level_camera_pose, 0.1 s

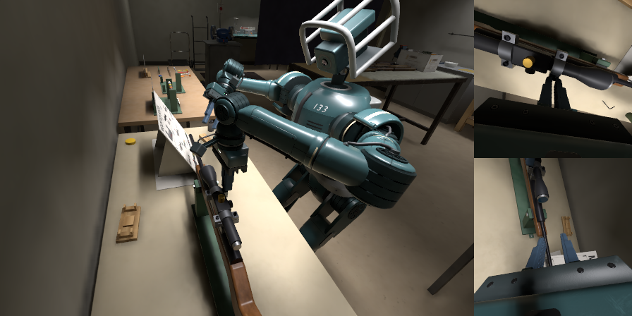R -66 332 708, -31 69 -66, -77 -59 -25, 30. L 0 392 468, -1 100 0, -41 0 91, 6. Base. Camera 629, 4 55 83, 100 -7 0
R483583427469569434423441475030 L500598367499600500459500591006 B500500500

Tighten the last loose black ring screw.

L500598367499600500468500595000
